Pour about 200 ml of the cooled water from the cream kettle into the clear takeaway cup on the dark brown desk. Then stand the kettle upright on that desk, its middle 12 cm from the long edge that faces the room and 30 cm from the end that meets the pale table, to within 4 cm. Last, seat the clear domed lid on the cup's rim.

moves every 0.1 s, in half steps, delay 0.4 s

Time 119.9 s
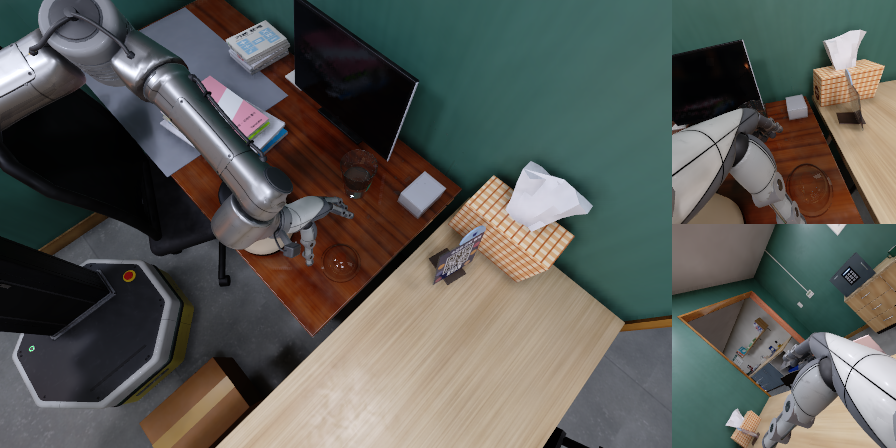C567 R393605149566505575575489435104t509490633i525612635m507613635r489613631e272656146 L502666310533592479445500416104t508515631i526378631m506376634r488377629e416585357

hold
hold
hold
hold
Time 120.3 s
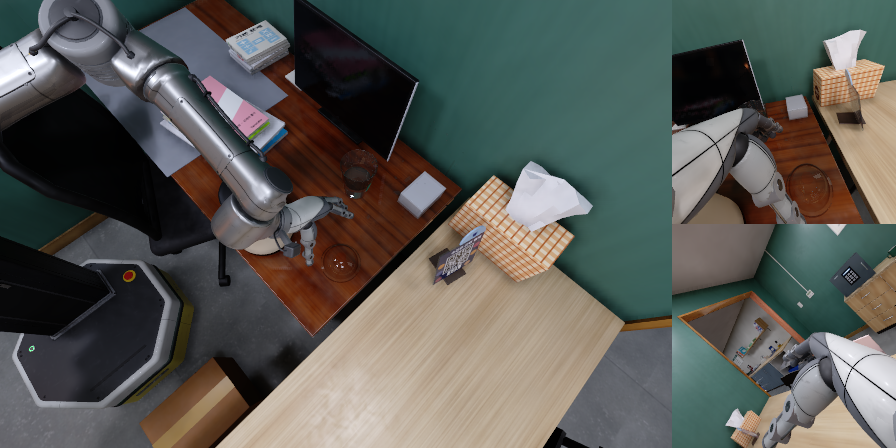C567 R393605149566505575575489435104t509490633i525612635m507613635r489613631e272656146 L502666310533592479445500416104t508515631i526378631m506376634r488377629e416585357

hold
hold
hold
hold
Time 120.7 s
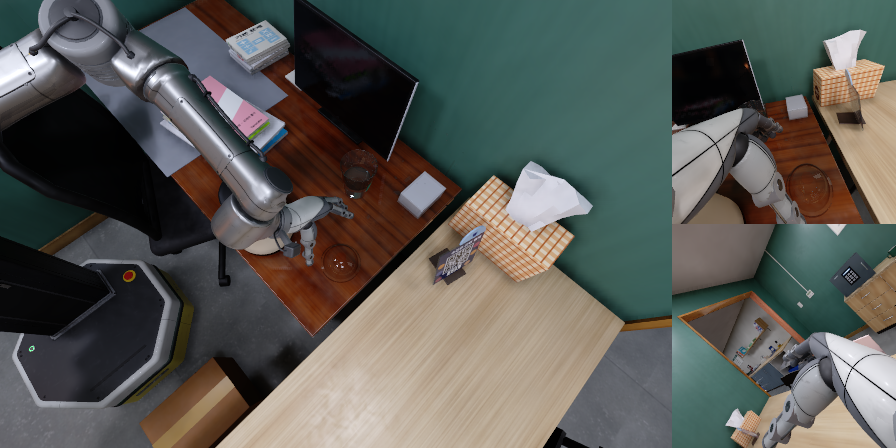C567 R393605149566505575575489435104t509490633i525612635m507613635r489613631e272656146 L502666310533592479445500416104t508515631i526378631m506376634r488377629e416585357

hold
hold
hold
hold
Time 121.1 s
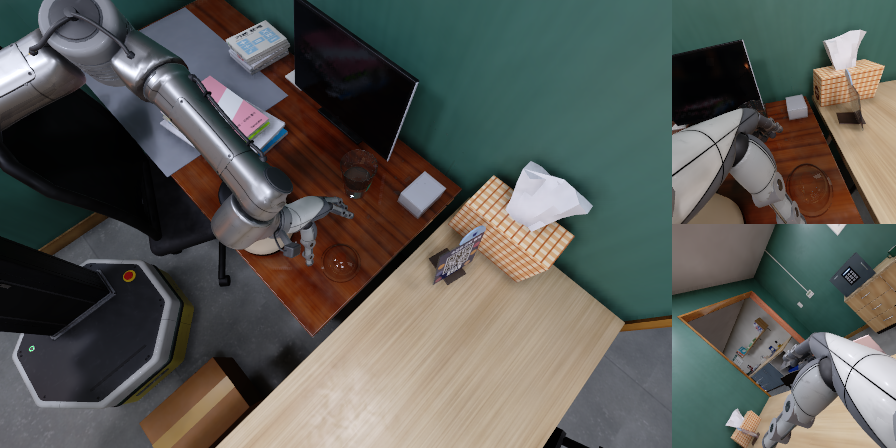C567 R393605149566505575575489435104t509490633i525612635m507613635r489613631e272656146 L502666310533592479445500416104t508515631i526378631m506376634r488377629e416585357

hold
hold
hold
hold
